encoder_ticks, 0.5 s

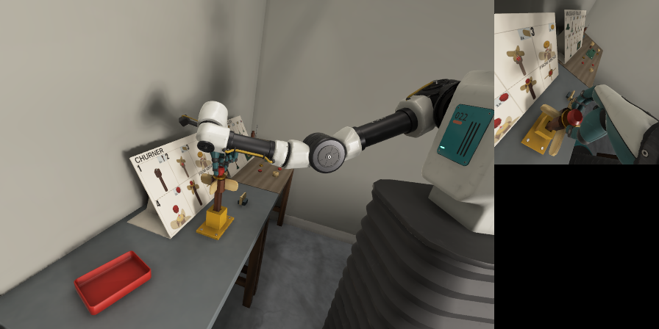R joints 56 -11 42 -42 -110 102, 593 -232 237, 0 0 -100, -23 -97 0, 35, tips 15 22 125, 24 72 125, 6 72 125, -10 40 66, -21 39 60. Torso joints 443. Base. Camera 474 477 563, 3 -92 -38, -99 -8 11
2689,1928,2529,1566,800,3210,35,15,22,125,24,72,125,6,72,125,-10,40,66,-21,39,60,443,0,0,2048

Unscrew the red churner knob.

2739,1935,2439,1606,775,3322,11,15,35,122,24,64,124,6,63,124,-10,40,64,-21,39,59,443,0,0,2048
